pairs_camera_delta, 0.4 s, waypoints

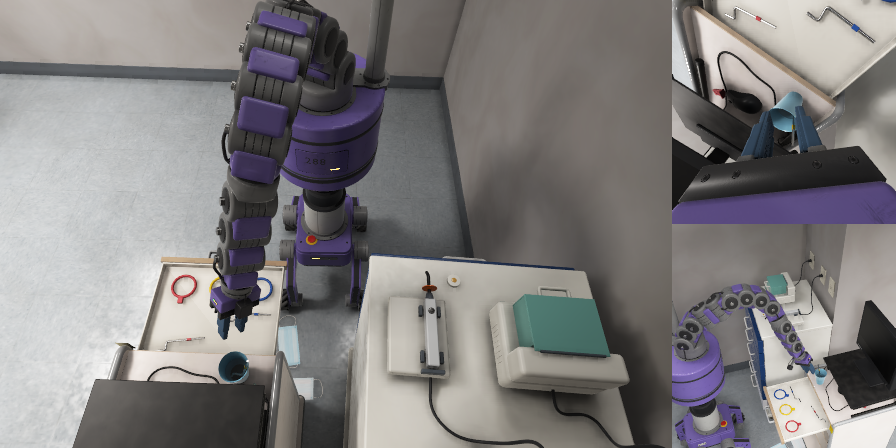R -240 239 920, -23 82 53, 73 -21 65, 32. Base. Camera 1813, 2 -53 -85

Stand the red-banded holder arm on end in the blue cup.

position x=-35 y=-2 z=+30 rotation rx=+15.6 ry=-22.4 rz=-4.4 | base forward=+0 left=+0 turn_left=+0.0
